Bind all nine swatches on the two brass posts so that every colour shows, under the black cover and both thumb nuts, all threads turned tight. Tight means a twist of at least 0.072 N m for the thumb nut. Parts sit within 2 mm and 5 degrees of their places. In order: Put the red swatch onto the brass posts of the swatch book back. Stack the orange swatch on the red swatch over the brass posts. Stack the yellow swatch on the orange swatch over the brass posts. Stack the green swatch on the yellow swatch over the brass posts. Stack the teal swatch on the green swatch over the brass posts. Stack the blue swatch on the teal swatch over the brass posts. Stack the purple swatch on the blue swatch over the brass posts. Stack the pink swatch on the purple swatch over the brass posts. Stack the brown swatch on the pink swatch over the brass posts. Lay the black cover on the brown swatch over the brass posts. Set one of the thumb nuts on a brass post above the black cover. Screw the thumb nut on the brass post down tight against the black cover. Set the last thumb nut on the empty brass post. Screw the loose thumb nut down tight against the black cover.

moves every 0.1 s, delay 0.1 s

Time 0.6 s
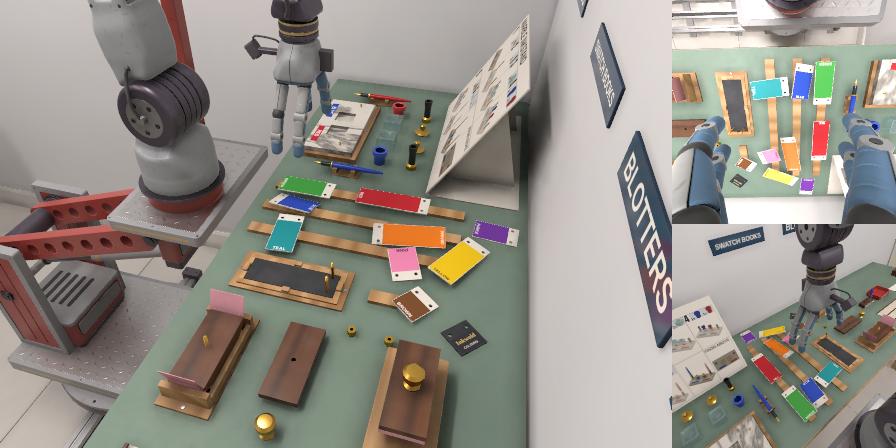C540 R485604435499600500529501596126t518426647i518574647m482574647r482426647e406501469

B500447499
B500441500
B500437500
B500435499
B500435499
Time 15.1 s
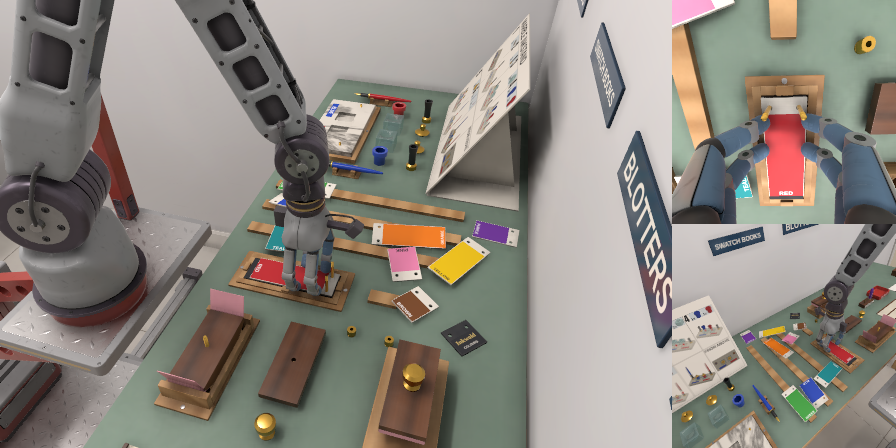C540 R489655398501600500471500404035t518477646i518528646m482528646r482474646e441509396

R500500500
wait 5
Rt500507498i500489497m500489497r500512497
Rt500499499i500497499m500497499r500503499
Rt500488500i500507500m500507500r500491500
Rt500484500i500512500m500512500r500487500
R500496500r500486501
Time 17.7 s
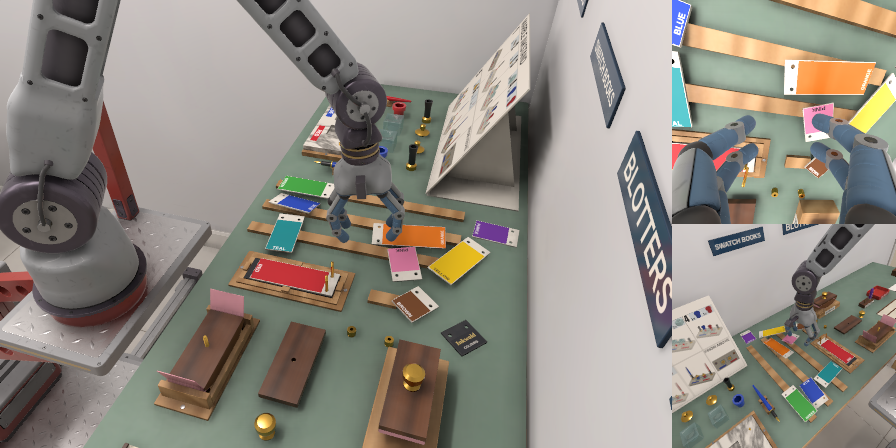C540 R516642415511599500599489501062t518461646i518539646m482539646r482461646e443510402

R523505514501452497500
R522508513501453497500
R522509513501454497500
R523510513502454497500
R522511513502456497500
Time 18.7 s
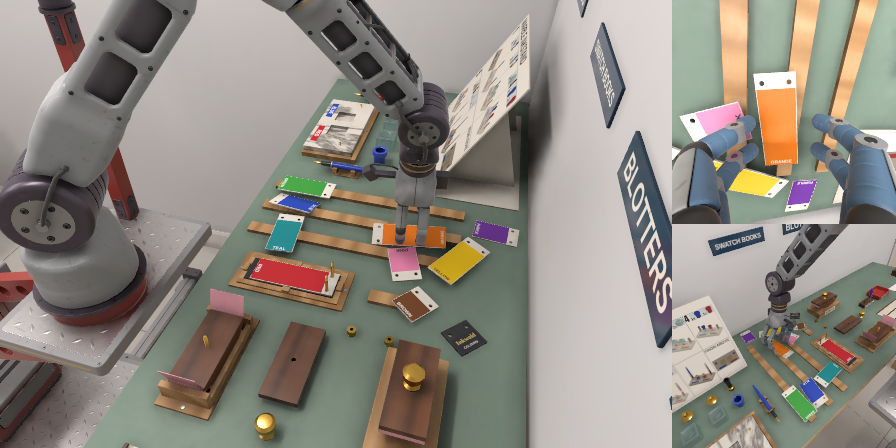C540 R536650427505598520514479597062t518461646i518539646m482539646r482461646e464523404

hold
hold
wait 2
R496502502t500503500i500497500m500497500r500503500
R491503503t500505500i500494500m500494500r500506500
R487505504499500499500i500495500m500495500r500505500
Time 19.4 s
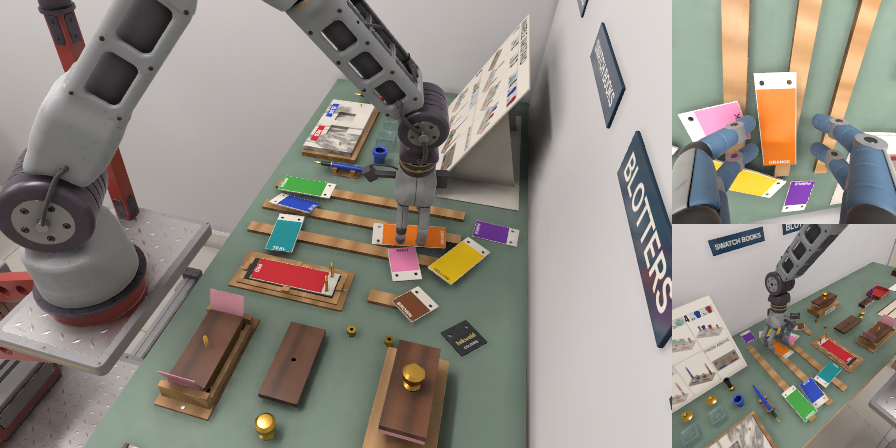C540 R535650427504598520513479597061t518462646i518539646m482539646r482461646e464523404

R486506503498500498500t500505500i500495500m500495500r500505500
R488507502498500499500t500504500i500495500m500496500r500505500
R492506501t500504500m500496500r500505500
R497506499t500502500r500503500
R499505496t500506499i500492499m500492499r500508499
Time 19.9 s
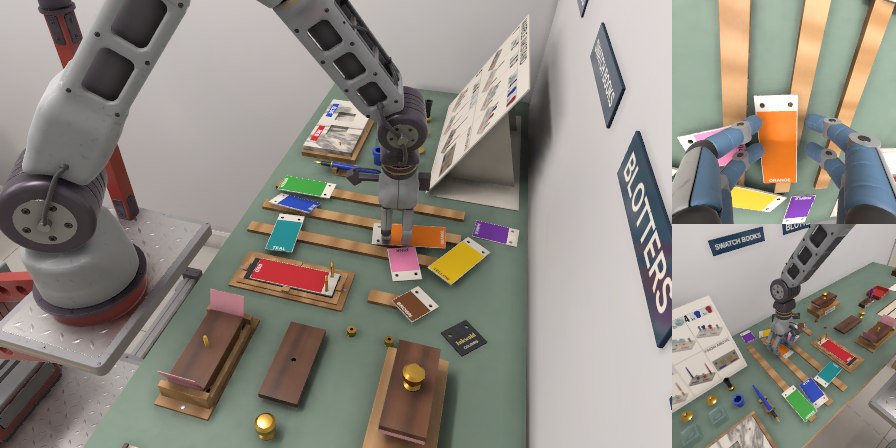C540 R529653429506598518512481598047t518469646i518531646m482532646r482469646e462522406

R499504494t500501500i500499500m500498500r500501500
R499502494t500503500i500496500m500496500r500504500
R500502497t500498501i500502501m500502501r500498501
R500502500
R501503501r500498500
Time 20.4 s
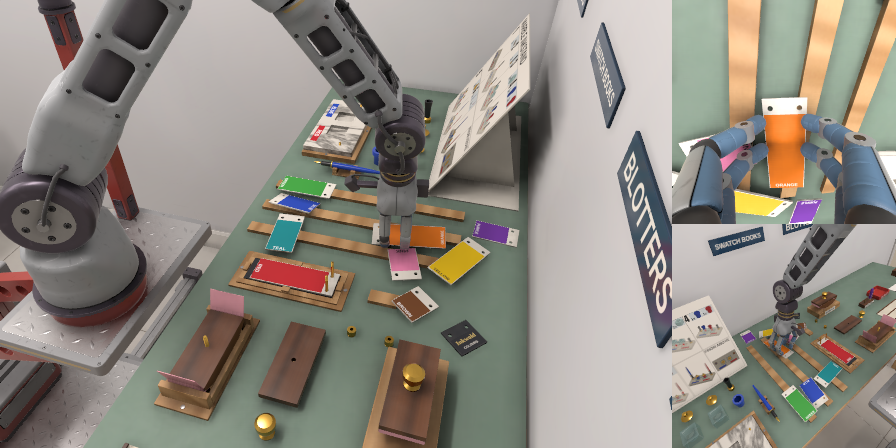C540 R529655427506598518512481597038t518473646i518527646m482527646r482473646e462522405

R501503501t500497501
R500503501
Rt500496501i500501500
hold
hold
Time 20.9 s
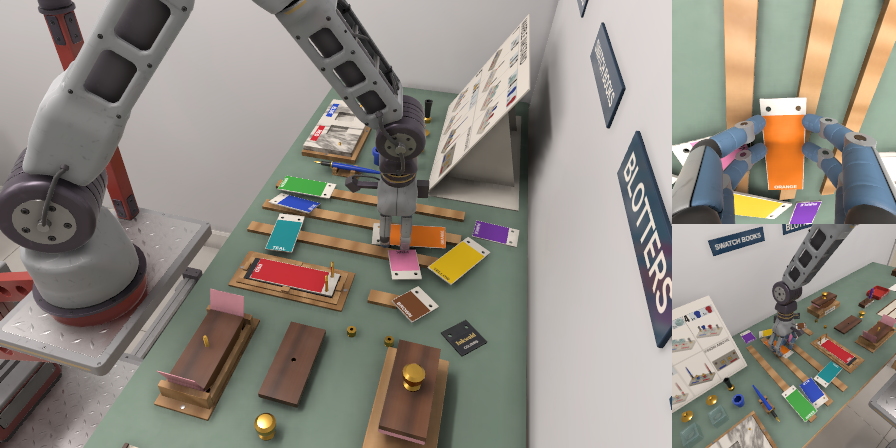C540 R529656427506598518512481597040t518472647i518528646m482529647r482471647e463523405

Rt500503500i500497500m500496500r500503500
Rt500505500i500496500m500495500r500505500
Rm500495500
Rt500505500i500495500m500494500r500505500
Rt500505500i500500501m500499500r500501500
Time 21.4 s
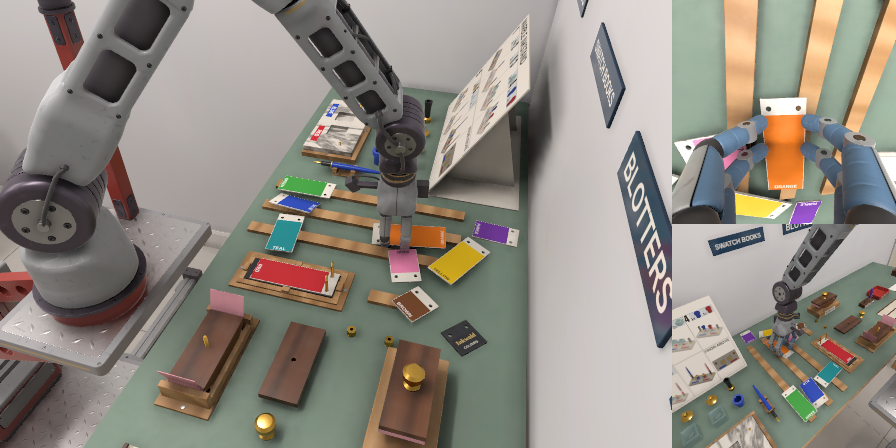C540 R529656427506598518512481597035t518476647i518527646m482527647r482474647e463523405

Rt500502499i500497499m500496499r500503499
Rt500505498i500492498m500491497r500508498
Rt500509497i500487496m500486496r500513496
Rt500510497i500485496m500484495r500515496
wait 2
R500498500499501500500
R499492500499502500500
R497478498500507500500
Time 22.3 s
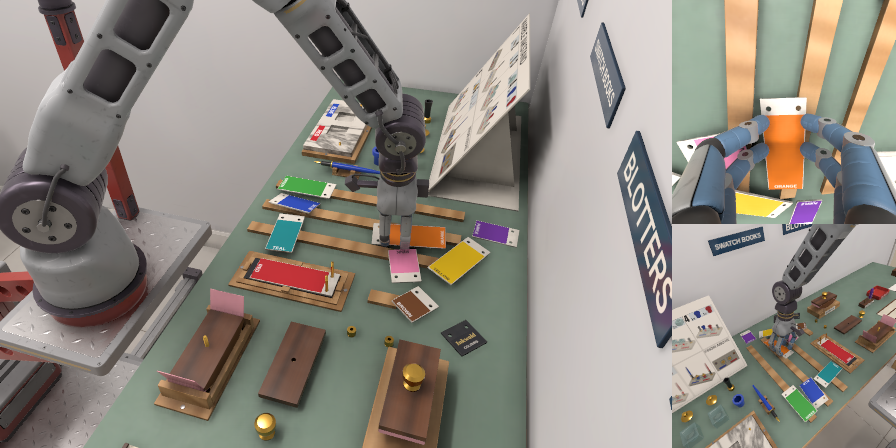C540 R529655427506598517513482598034t518477647i518527647m482527647r482474647e463522405

R493468496500514500500
R488466493499525501500
R484473490498535502500
R480484488499542502500
R478495487499546502500
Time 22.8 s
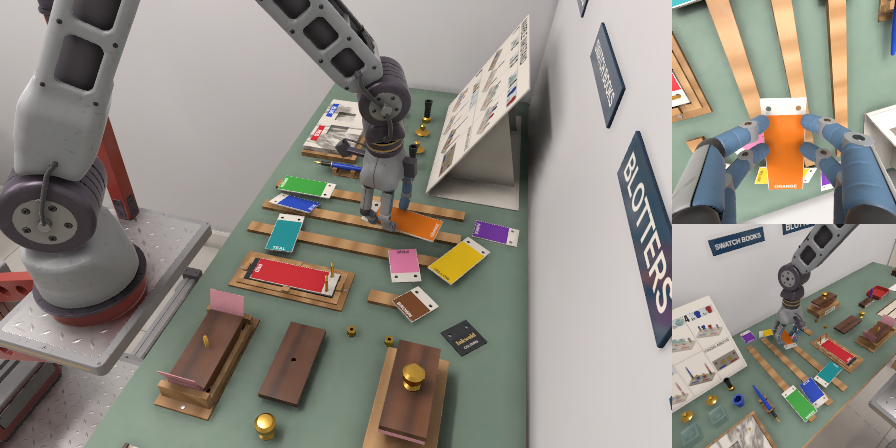C540 R523640423511599511554484583034t518477647i518527647m482527647r482474647e449514403

R478500486499549503500
R478500486499550503500
R478500485500550503500
R478500485501550504500
R479500485502551504500
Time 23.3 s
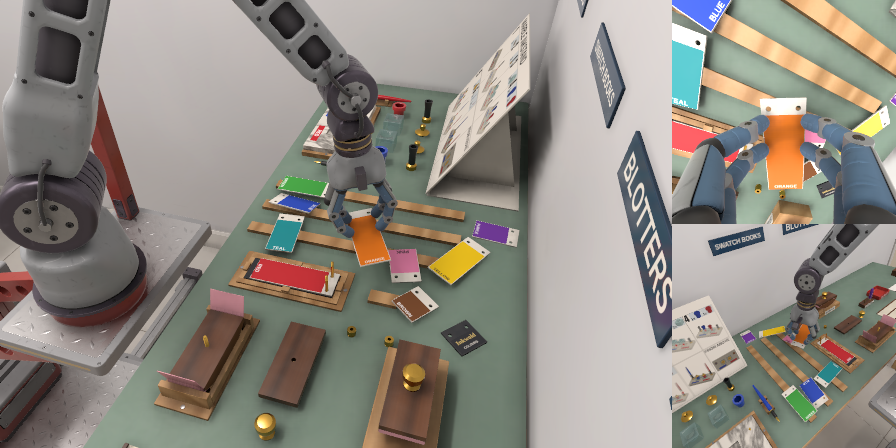C540 R511640415511599499599489508034t518477647i518527647m482527647r482474647e440509402

R478500486502551503500
R478501485501550502500
R479501485502550502500
R479502485503550502500
R478503485503550502500
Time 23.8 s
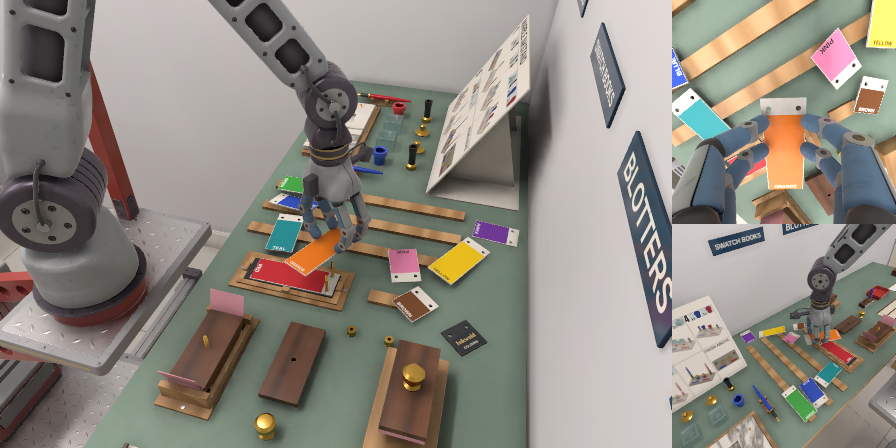C540 R499640407504600496564494423034t518477647i518527647m482527647r482474647e434507400

R478505485503549501500
R479505485502547501500
R482504488502540500500
R486504491502532500500
R491502494501520500500
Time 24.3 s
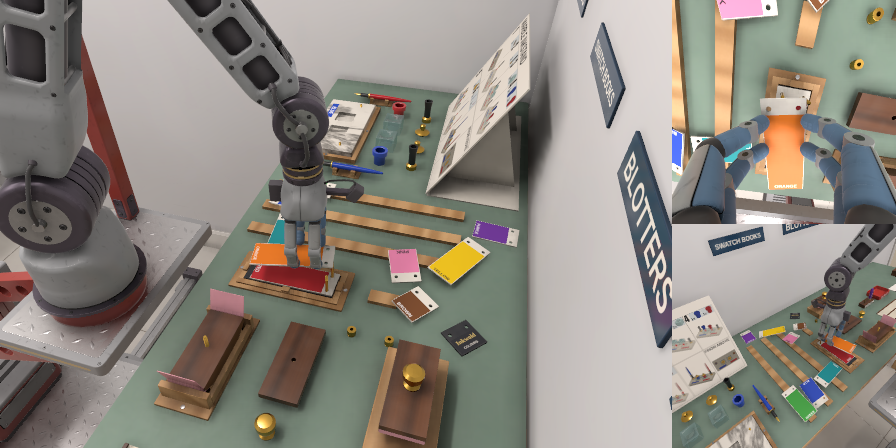C540 R487642400500600499486499401034t518477647i518527647m482527647r482474647e429505396

R496501496500510500500
R499500499500504500500
hold
hold
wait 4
R501500500
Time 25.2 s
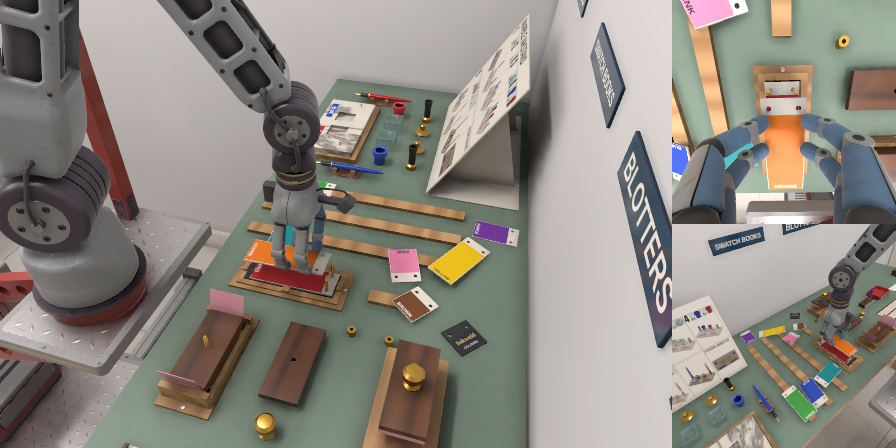C540 R486643399500600500472500404034t518477647i518527647m482527647r482474647e428504395

R503501499
R504501499
R505501499
R505501499
R504501499
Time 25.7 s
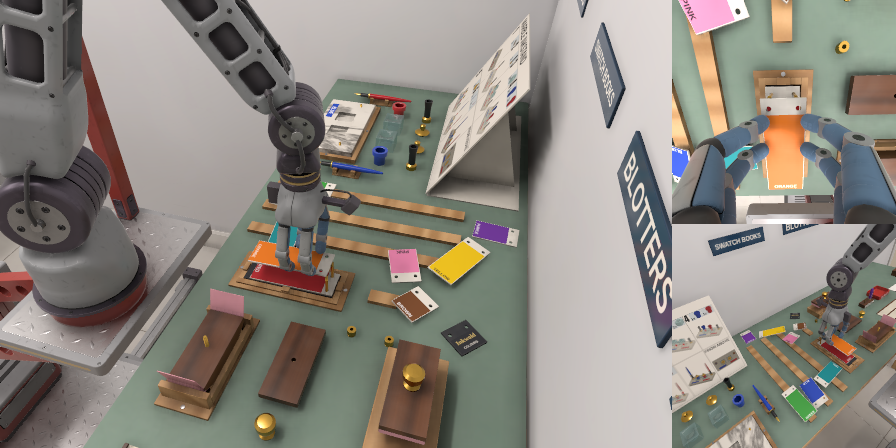C540 R488643398500600500472500404034t518477647i518527647m482527647r482474647e429505395

R504501500
R504502500
R503503499
R501504499
R500505500
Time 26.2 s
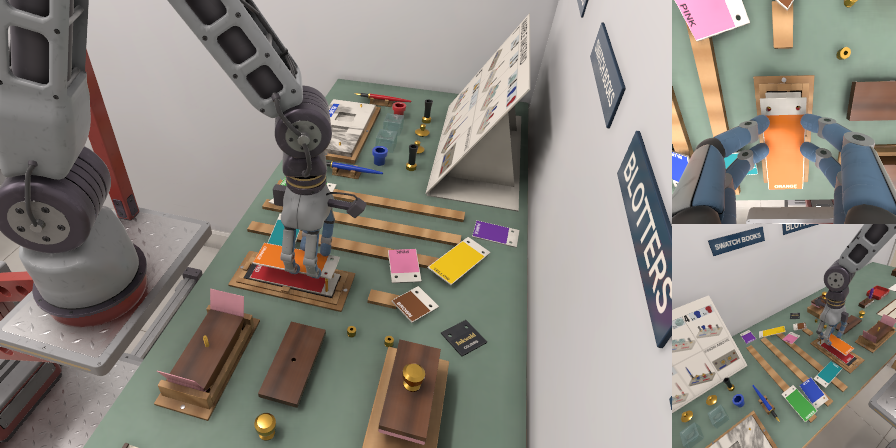C540 R489644398500600500472500404034t518477647i518527647m482527647r482474647e432506395

R500505500
R500505500
R500505501
R500504501
R500502499
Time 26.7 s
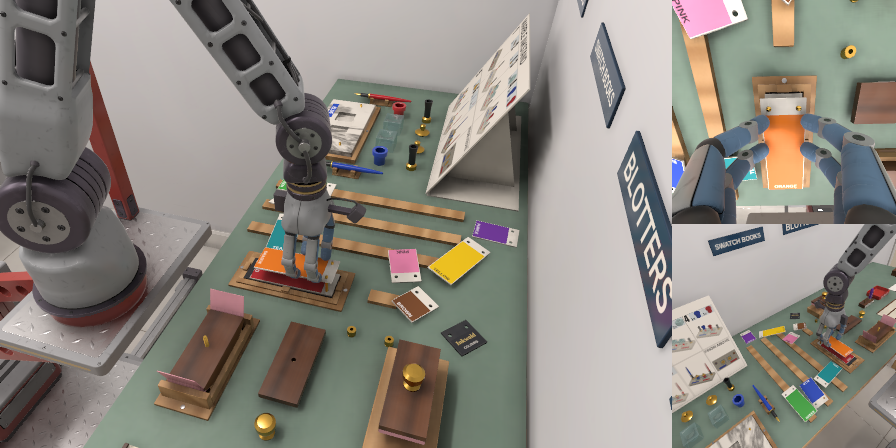C540 R490647398500600500472500404034t518477647i518527647m482527647r482474647e434506395

R500501499
R500501500
R500501501
R500502500
R500503500
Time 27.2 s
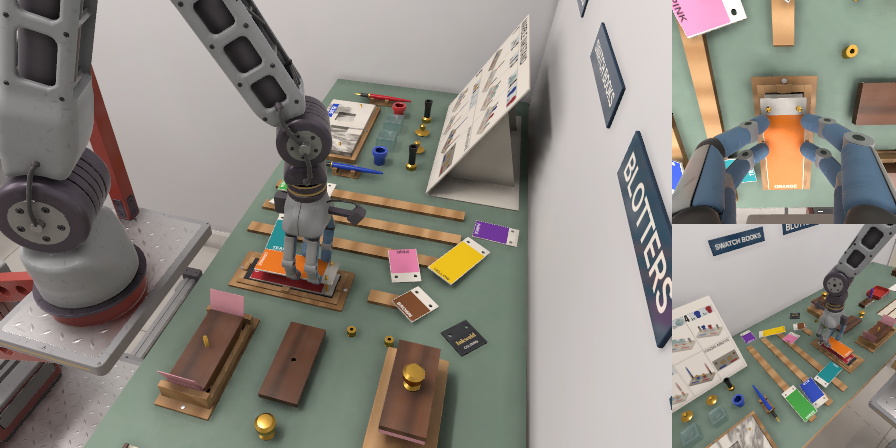C540 R490648398500600500472500404034t518477647i518527647m482527647r482474647e435507395

R500504500
R500505500
R500505500
R500505500
R500505500
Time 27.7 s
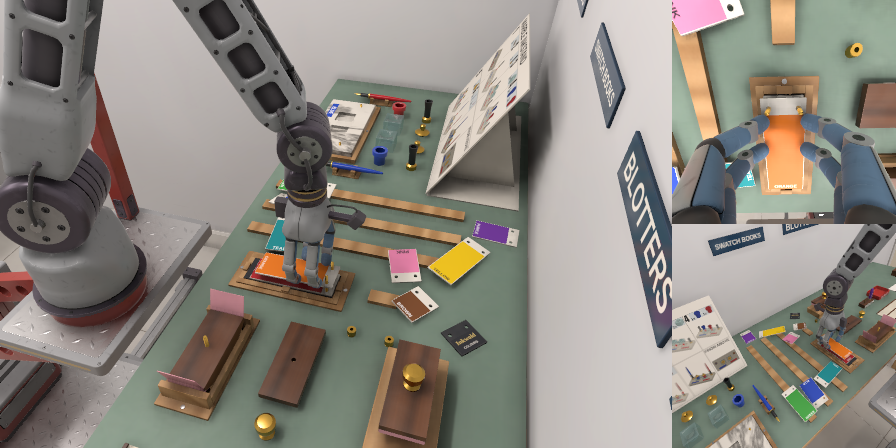C540 R490650398500600500472500404034t518477647i518527647m482527647r482474647e437508396

R500506500
R500505500
R500505500
R500505500
R500505500
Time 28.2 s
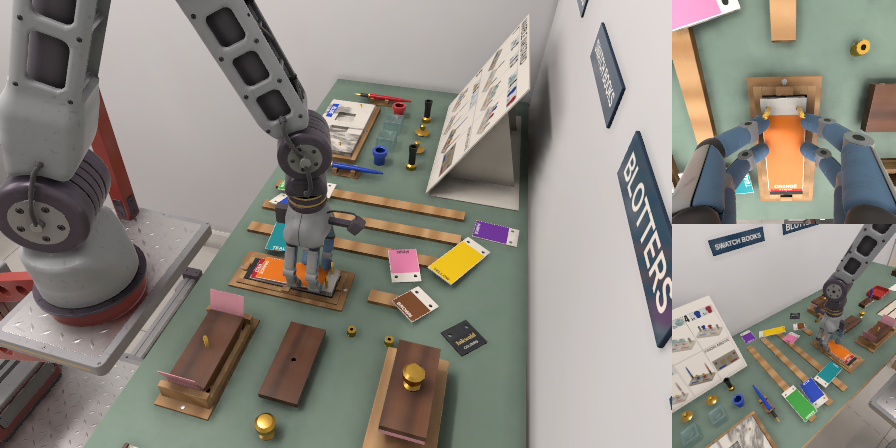C540 R490653398500600500472500404034t518477647i518527647m482527647r482474647e440509396

hold
hold
R500500500
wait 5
Rt500509497i500487496m500486496r500514496
Rt500504499i500492498m500492498r500508498
Rt500497499i500500499m500499499r500500499
R500499500t500494500i500503500m500503500r500497500
R500496500t500494500
R500490500
R502477500500499500500t500499500
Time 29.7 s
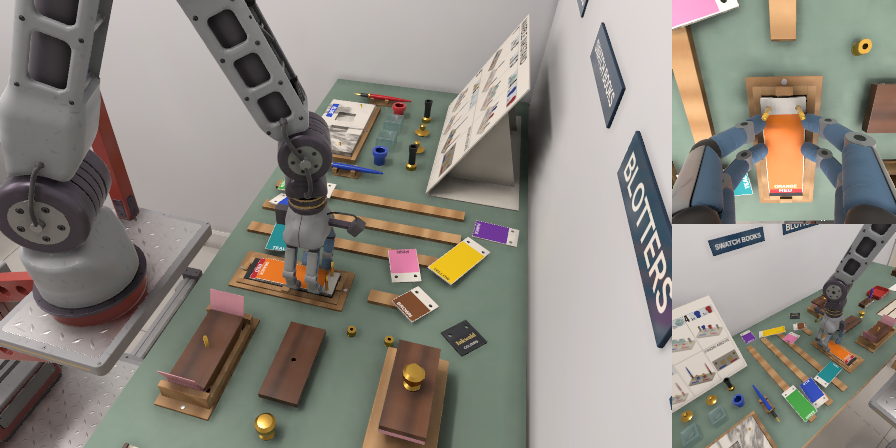C540 R490653398500600500472500404041t518472646i518528646m482528647r482472646e440509396

R507465501500497500500
R518459504501492500500
R531461507502487501500
R545470509502481501500
R555482511503477502500
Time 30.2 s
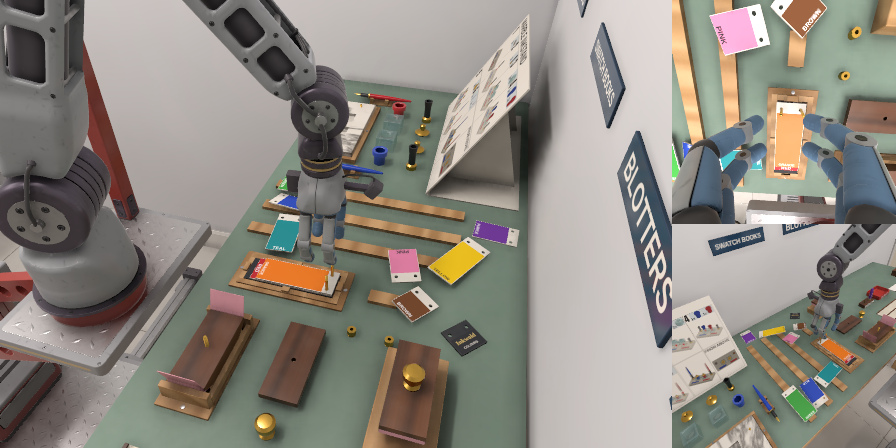C540 R497635399500600501483501401043t518471646i518529647m482529647r482471647e430505395

R560492512503475502500
R562500512503474502500
R562508513503473502500
R562517513502473502500
R562527513502474502500
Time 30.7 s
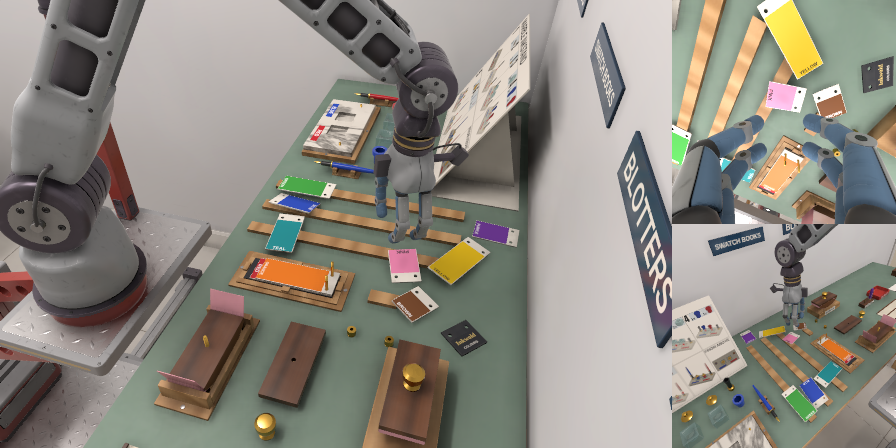C540 R529632406494600505529507405043t518471646i518529647m482529647r482471647e454516397

R559534512502476502500
R549534510502480501500
R538530508501484500500
R524520504500490500500
R512510502500495500500
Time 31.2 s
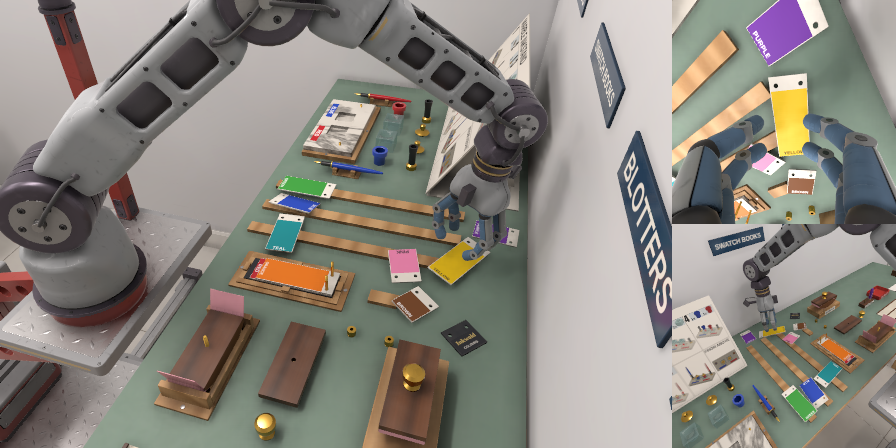C540 R557648411487599505565512425043t518471646i518529647m482529647r482471647e482540401

R504503501
hold
hold
hold
hold
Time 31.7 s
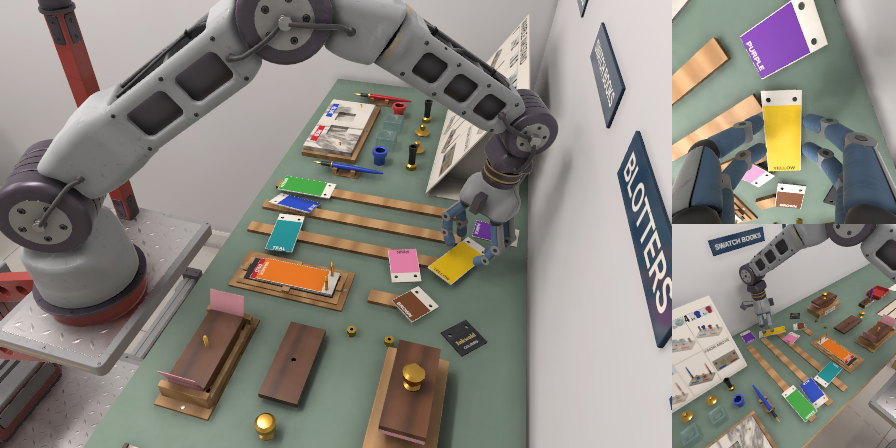C540 R560651412487599504568512428043t518471646i518529647m482529647r482471647e485544402

R499501500
R499503500499499500500
R499506501
R498508501499500501500
R498508500499500501500
R499508500
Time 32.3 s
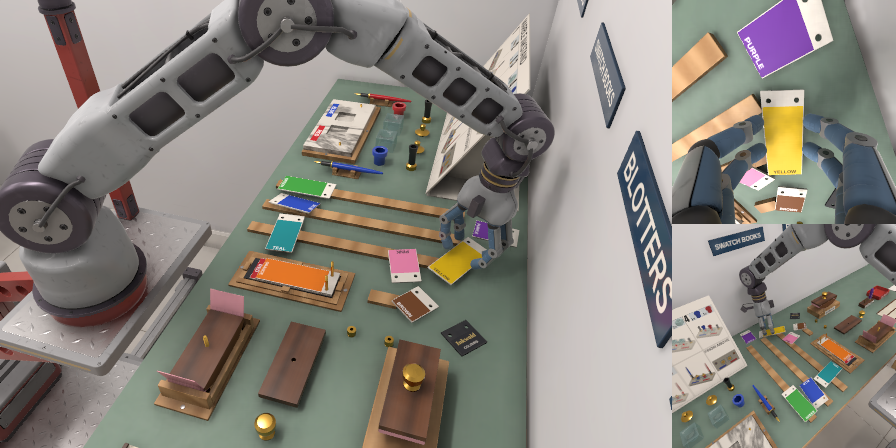C540 R560654412486599503569511428043t518471646i518529647m482529647r482471647e485545403

R499507500
R499505500
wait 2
Rt500501500m500498500r500502500
Rt500504500m500495500r500505500
hold
Rt500504500m500495500r500505500
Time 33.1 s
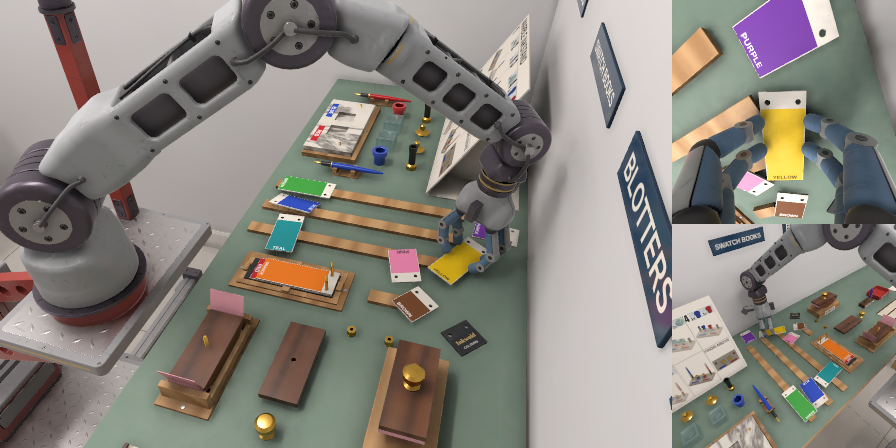C540 R559656412486599502569511428041t518472646i518530647m482528647r482472647e486546403

Rt500505500m500494500r500505500
Rm500498500r500501500
Rt500504500m500499499
Rt500503499i500495499m500494498r500506498
Rt500506498i500490498m500488497r500511497
Rt500509497i500486497m500484496r500515496
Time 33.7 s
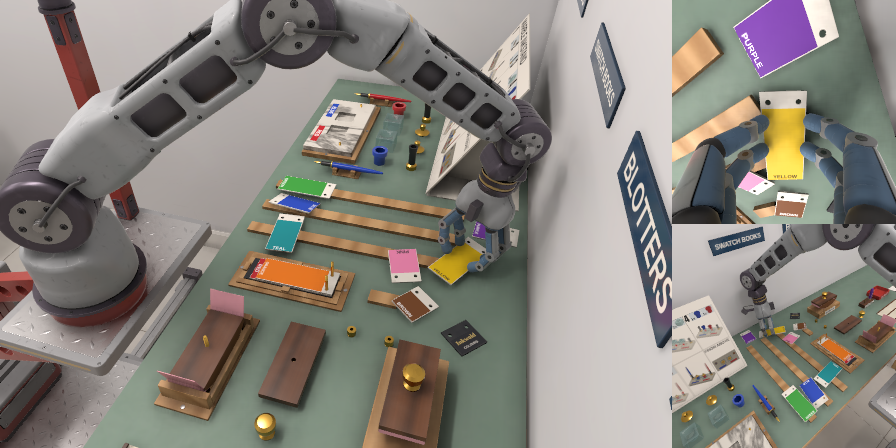C540 R559656412486599502569511428037t518477647i518529647m482527647r482474647e486546403

Ri500488497
hold
Rm500484495
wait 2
R500498499
R498492499500501500500
R491478498500503499500
R483468497500507499500
R469466495500513498500
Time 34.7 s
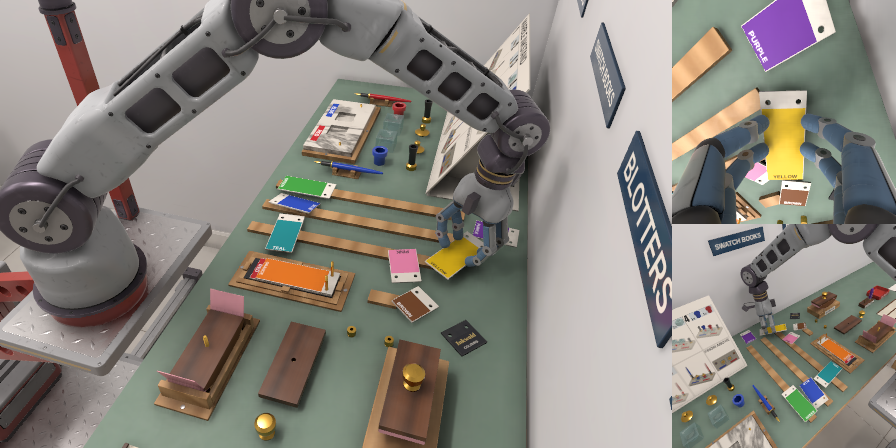C540 R557649411487599503566511426035t518477646i518527646m482527647r482474647e483543402

R456474492499518498500
R446483491499521498500
R443494490499523498500
R440499489499524498500
R440500489498524498500
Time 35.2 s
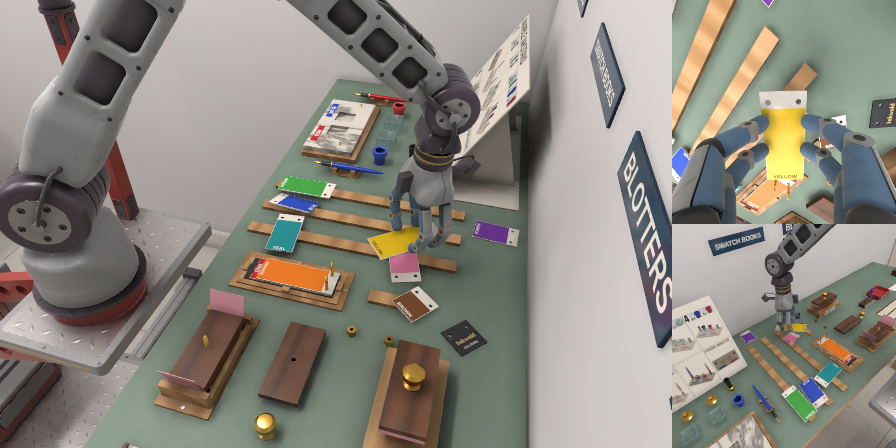C540 R531640407493600505535507407035t518477646i518527646m482527647r482474647e462521399

R440500489498524498500
R440501490498524499500
R440503490498524499500
R443504491498523499500
R452505492498519500500
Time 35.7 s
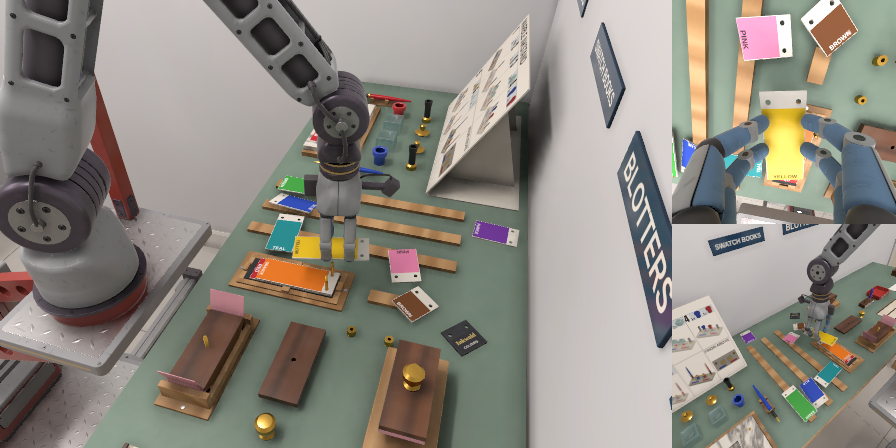C540 R498640402500600503491503400035t518477646i518527646m482527647r482474647e437508396

R464507494498514500500
R478506496498509500500
R489503498499504500500
R497501499500501501500
R499500500
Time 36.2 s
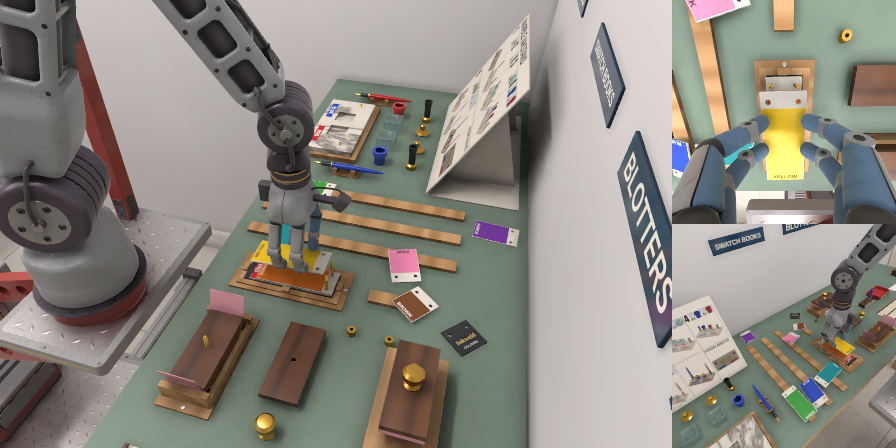C540 R484643400501600500472500404035t518477646i518527646m482527647r482474647e426504395

hold
R500500500
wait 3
R501500500
R503500499
R504501499
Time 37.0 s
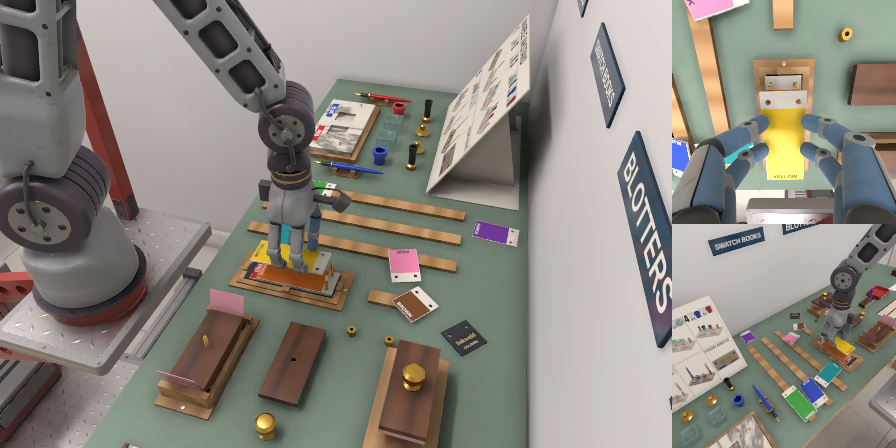C540 R484643400500600500472500404035t518477646i518527646m482527647r482474647e427504395

R505501499
R505501499
R505501498
R505501498
R504502499
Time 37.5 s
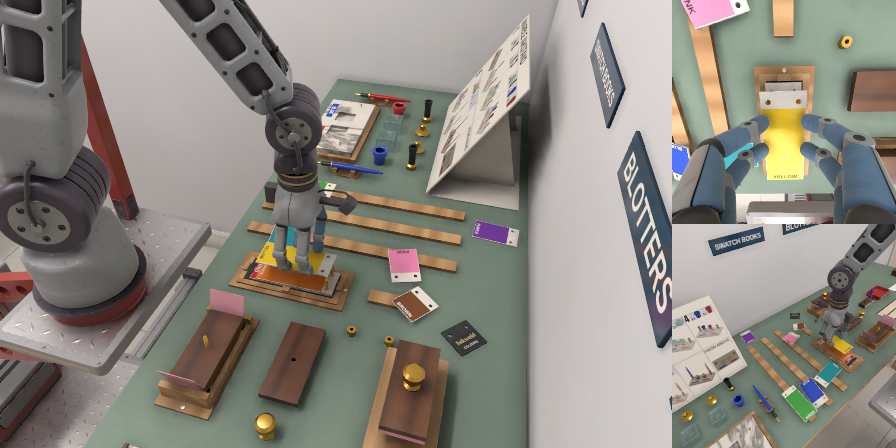C540 R486643399500600500472500404035t518477646i518527646m482527647r482474647e429505395

R503503500
R501504500
R500505500500501500500
R500505500
R500505500
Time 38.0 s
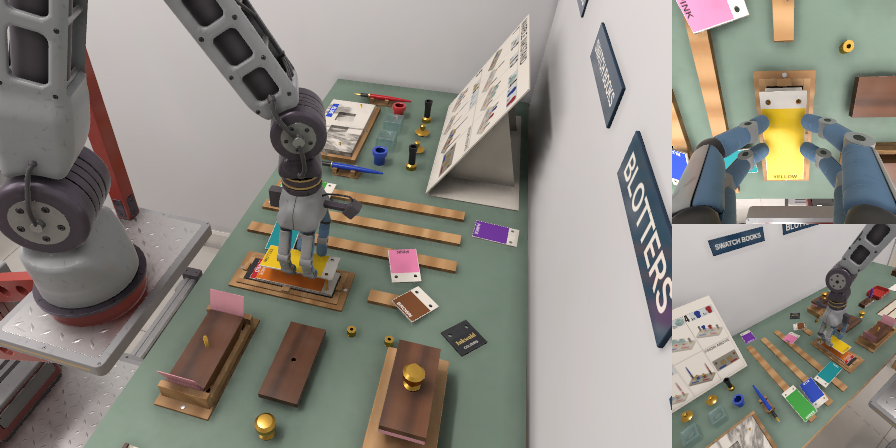C540 R488645399500600500471500404035t518477646i518527646m482527647r482474647e432506395

R500505500
R500504500
R500502499
R500501499
R500501501
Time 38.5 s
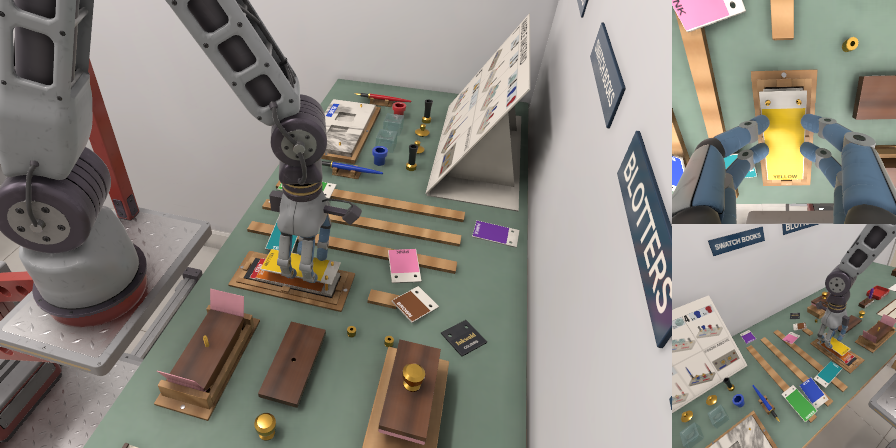C540 R488647398500600500471500404035t518477646i518527646m482527647r482474647e434506395

R500501501
R500502500
R500503499
R500503500
R500504500
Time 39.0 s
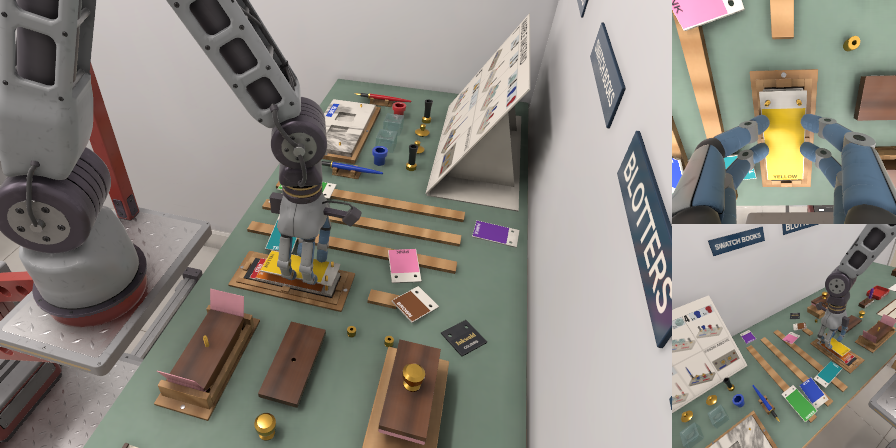C540 R488648398500600500471500404035t518477646i518527646m482527647r482474647e435507395

R500504500
R500505500
R500505500
R500505500
R500504500
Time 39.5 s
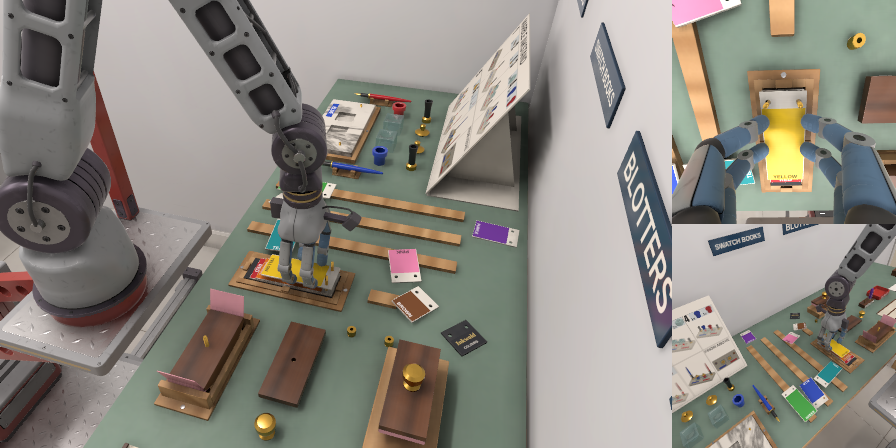C540 R488651398500600500471500404035t518477646i518527646m482527647r482474647e437507396

R500504500
R500504500
R500503500
R500502500
hold
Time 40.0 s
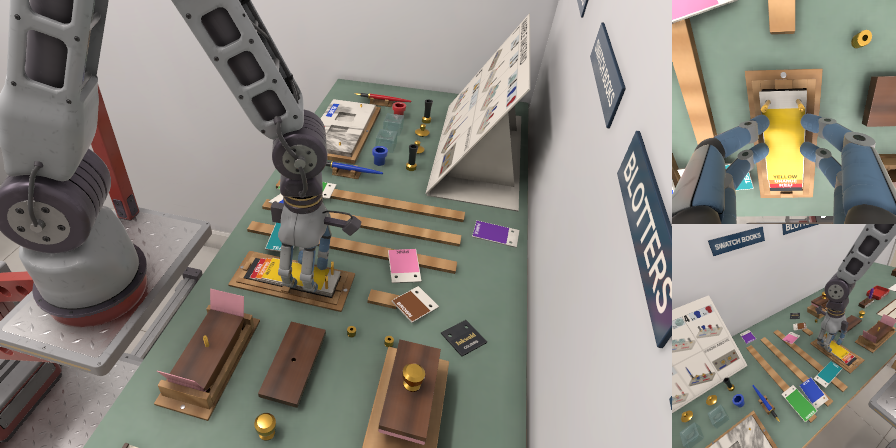C540 R488653398500600500471500404034t518477647i518527646m482527647r482474647e439508396

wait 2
Rt500507497i500489497m500486496r500514496
Rt500501499i500495499m500493498r500506498
Rt500495500i500502500m500502500r500498500
Rt500493501i500505501m500505500r500495500
Rt500492501m500506500r500495500
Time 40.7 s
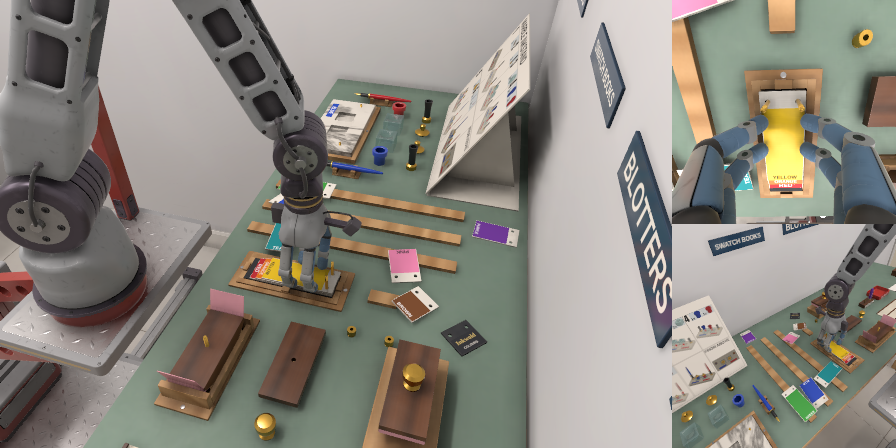C540 R488653398500600500471500404037t518474646i518527646m482526646r482473647e439508396

Rt500496500i500504500m500506500
Ri500501500m500502500
hold
Rm500499500r500501500
hold
R500498501
R500495504
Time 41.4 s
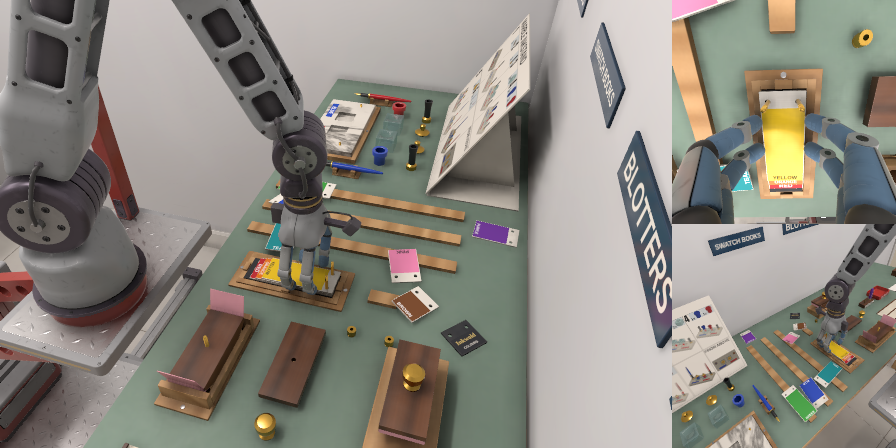C540 R488653399500600500471500404047t518469647i518531647m482532647r482469647e439508396

R500490512
R500484523
R500485536
R500492548
R500497555
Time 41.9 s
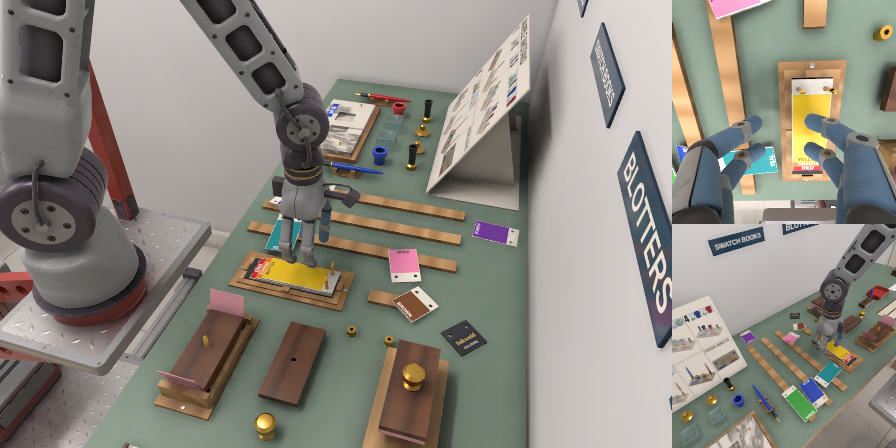C540 R488647411500600500471500404047t518469647i518531647m482531647r482469647e434507399

R500499558
R499500558
R499500558
R500501558
R500503557r500499500
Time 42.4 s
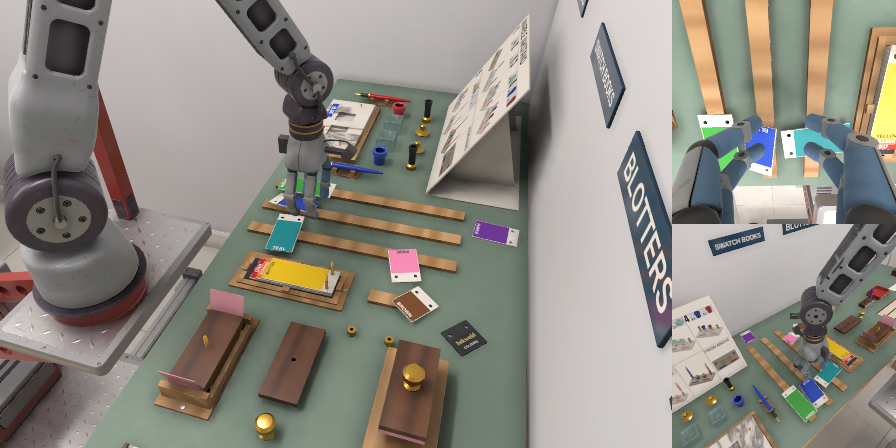C540 R488646442500600499471499404047t518469647i518531647m482531647r482469647e436509413

R500504551
R500506542
R500506528
R500505515
R500502506
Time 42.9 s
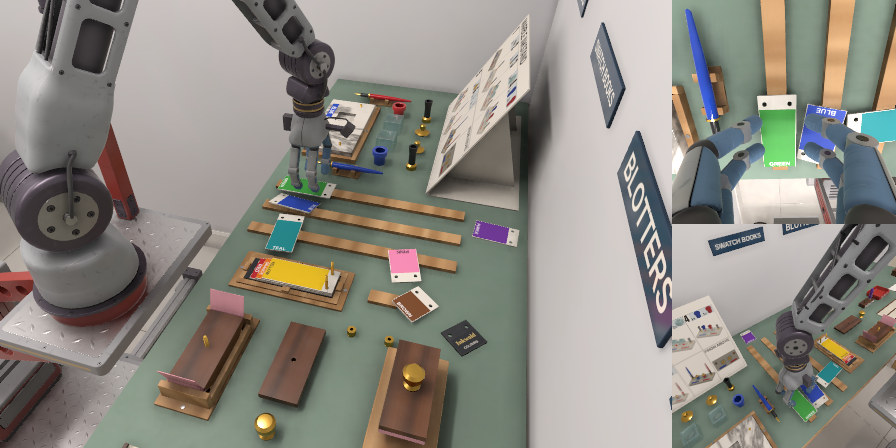C540 R488649465500600499471500404047t518469647i518531647m482531647r482469647e439514426

R500501502
hold
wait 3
R500501500t500501500i500498500m500499500r500501500
R501502500t500504500i500493499m500493499r500507499
R501504500t500501500i500498500m500499500r500502500
